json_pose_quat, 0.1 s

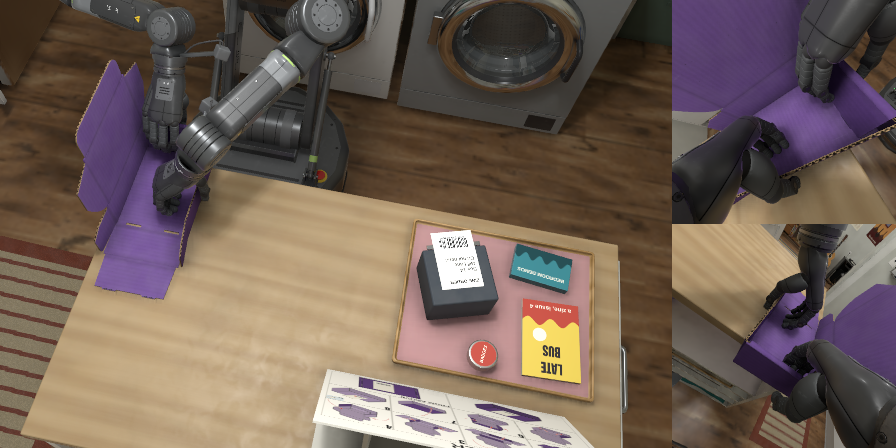R 423 -53 848, -1 0 -100, 100 1 -1, 36, tips 16 30 123, 21 81 126, 4 80 125, -12 84 121, -27 82 109. L 560 11 843, -4 22 -97, -11 97 23, 43, tips 15 -18 124, 21 -76 125, 4 -76 125, -12 -75 122, -28 -77 109. Base. Camera 1189 370 1988, -48 -5 -87, -19 98 5
{"right": {"position": [0.423, -0.053, 0.848], "rotation": [0.003, -0.702, -0.712, 0.002], "gripper": 0.036, "thumb": [0.016, 0.030, 0.123], "index": [0.021, 0.081, 0.126], "middle": [0.004, 0.080, 0.125], "ring": [-0.012, 0.084, 0.121], "little": [-0.027, 0.082, 0.109]}, "left": {"position": [0.560, 0.011, 0.843], "rotation": [0.016, 0.057, -0.992, -0.114], "gripper": 0.043, "thumb": [0.015, -0.018, 0.124], "index": [0.021, -0.076, 0.125], "middle": [0.004, -0.076, 0.125], "ring": [-0.012, -0.075, 0.122], "little": [-0.028, -0.077, 0.109]}, "base": [0.000, 0.000, 0.000]}

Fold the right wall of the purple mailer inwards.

{"right": {"position": [0.422, -0.053, 0.842], "rotation": [0.011, -0.702, -0.712, 0.008], "gripper": 0.034, "middle": [0.004, 0.078, 0.125]}, "left": {"position": [0.559, 0.012, 0.834], "rotation": [0.017, 0.058, -0.991, -0.123], "gripper": 0.050, "thumb": [0.016, -0.018, 0.124], "index": [0.021, -0.091, 0.126], "little": [-0.028, -0.078, 0.109]}}
